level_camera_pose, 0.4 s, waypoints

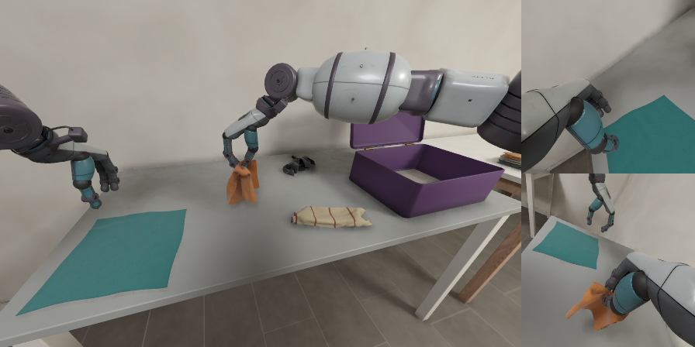R -58 244 521, 0 100 0, -99 0 15, 0, tips 22 51 151, 29 71 154, 7 69 153. L -414 275 414, 0 100 1, 22 1 -98, 56, tips 21 -20 153, 30 -96 155, 5 -96 155. Base. Head -16 28. Camera 1209, 0 47 88, 100 0 0
R486561380500600500401500515000t500500500i500500500m500500500 L397569353500600501522501402056t500500500i500500500m500500500 B500500500 E500500

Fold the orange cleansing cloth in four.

R487561378499600501408499540000t501518493i500485494m500494497 L397569354499600501522501402056 B499499500
